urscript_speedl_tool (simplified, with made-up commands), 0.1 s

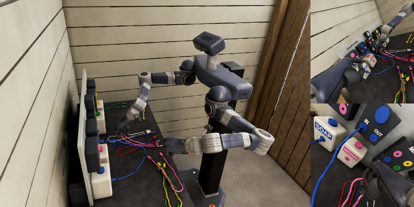R -185 873 1069, 0 100 0, -95 0 -31, 0, tips 18 44 106, 19 61 107, 6 45 63, -10 43 56, -22 42 51. L 82 679 723, -20 94 27, 88 30 -38, 0, tips 32 -78 94, 29 -110 121, 5 -40 64, -10 -38 58, -22 -38 54. Base. Camera 1014, 1 51 86, 100 -2 0

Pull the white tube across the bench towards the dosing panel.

right: speedl(in_tool([-0.003, 0.067, 0.151, 0.00, 0.00, 0.00]), a=5)
right: rq_move(255)
right: set_thumb([0.000, 0.000, 0.000])
right: set_index([0.000, 0.000, 0.000])
right: set_middle([0.000, 0.000, 0.000])
right: set_ring([0.000, 0.000, 0.000])
right: set_little([0.000, 0.000, 0.000])
left: speedl(in_tool([0.000, 0.000, 0.000, 0.00, 0.00, 0.00]), a=5)
left: rq_move(255)
left: set_thumb([0.000, 0.000, 0.000])
left: set_index([0.000, 0.000, 0.000])
left: set_middle([0.000, 0.000, 0.000])
left: set_ring([0.000, 0.000, 0.000])
left: set_little([0.000, 0.000, 0.000])
set_base([0.000, 0.000, 0.00])
